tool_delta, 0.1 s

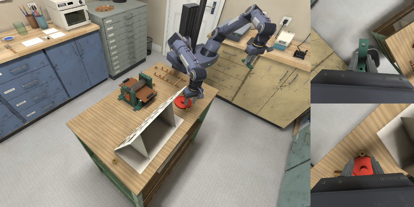R 245 701 648, 0 100 0, -96 0 -30, 47. L 661 559 907, 0 100 0, -98 0 -19, 23. Base. Camera 777, 3 74 67, 100 -4 0

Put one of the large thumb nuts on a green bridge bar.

R501499515500500501500 L500500499500500500491 B500500500
